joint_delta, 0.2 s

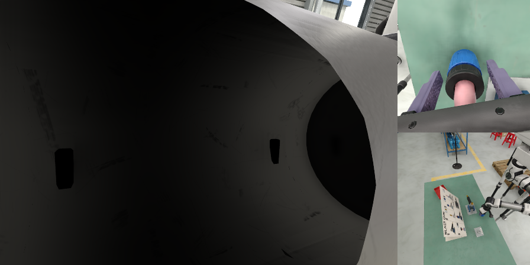R joints -92 96 104 135 96 75 -143, 539 144 46, 1 -1 -100, 99 16 0, 68. Torso joints 653. Base. Camera 218 242 373, 80 -47 -37, -49 -87 6

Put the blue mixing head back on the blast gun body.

R502503499502502502495460
